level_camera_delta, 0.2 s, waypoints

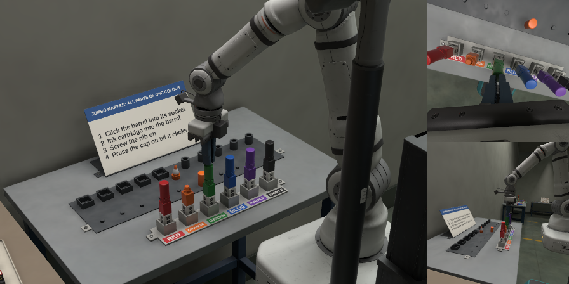R -18 869 1442, 0 100 1, 56 0 83, 5. Base. Camera 1036, 0 49 87, 100 1 0

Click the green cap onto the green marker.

R500501500500500500502
